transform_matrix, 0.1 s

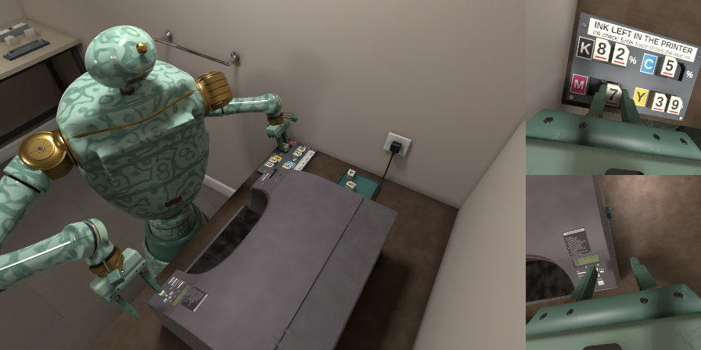R 460 -195 270, 49 19 -85, 36 -93 0, 60. L 41 555 49, 32 12 -94, 36 -93 0, 25. Base. Camera 877 -134 1041, -56 38 -74, 58 81 -2
right matrix: 0.792 0.360 0.493 0.460 0.305 -0.933 0.192 -0.195 0.529 -0.002 -0.849 0.270; gripper: 0.060
left matrix: 0.879 0.357 0.317 0.041 0.336 -0.934 0.122 0.555 0.340 -0.001 -0.941 0.049; gripper: 0.025
base: 0.000 0.000 0.000

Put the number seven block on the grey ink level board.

left matrix: 0.878 0.358 0.317 0.040 0.336 -0.934 0.123 0.555 0.340 -0.001 -0.940 0.046; gripper: 0.000
